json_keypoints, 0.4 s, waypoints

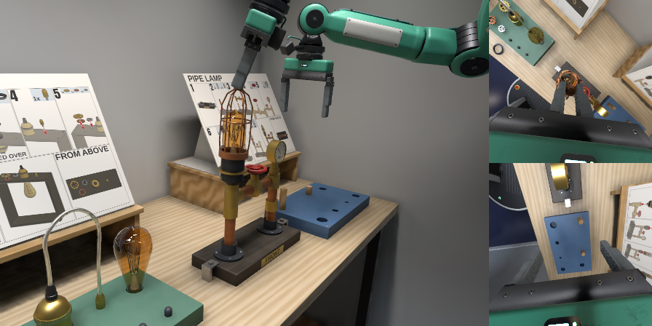R 537 -146 310, 0 0 -100, 91 41 0, 100. L 429 114 384, 20 26 -94, 81 -59 1, 17. Base. Camera -176 481 427, 81 -52 -27, -53 -85 5
{"right": {"points": [537.3, -146.1, 430.0, 482.5, -170.2, 310.0, 591.9, -121.1, 310.1]}, "left": {"points": [405.3, 81.8, 497.1, 443.9, 102.8, 384.0, 414.3, 124.3, 383.8]}, "base": [0.0, 0.0, 0.000]}

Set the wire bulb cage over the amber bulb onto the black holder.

{"right": {"points": [537.5, -146.8, 429.9, 482.3, -170.8, 310.1, 591.9, -122.1, 309.8]}, "left": {"points": [404.7, 81.5, 490.3, 436.6, 107.4, 377.1, 420.4, 119.2, 377.0]}, "base": [0.3, 0.4, 0.000]}
